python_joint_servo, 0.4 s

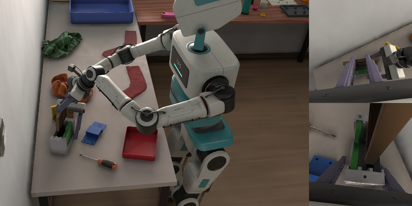R joints 54 27 -60 59 -95 54 -49, 633 -114 24, 29 56 -78, 89 -46 0, 83. L joints 78 3 -71 70 -130 73 37, 641 -88 234, 54 -27 -80, -46 -89 0, 29. Torso joints 391. Base. Camera 732 1296 1403, -27 -72 -64, -95 30 7
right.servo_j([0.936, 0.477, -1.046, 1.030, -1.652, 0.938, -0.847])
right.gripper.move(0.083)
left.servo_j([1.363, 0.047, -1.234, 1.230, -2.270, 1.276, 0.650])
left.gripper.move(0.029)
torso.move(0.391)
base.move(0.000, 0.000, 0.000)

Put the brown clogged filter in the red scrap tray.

right.servo_j([0.938, 0.523, -1.041, 1.093, -1.650, 0.956, -0.818])
left.servo_j([1.325, 0.107, -1.193, 1.337, -2.242, 1.312, 0.754])
left.gripper.move(0.000)
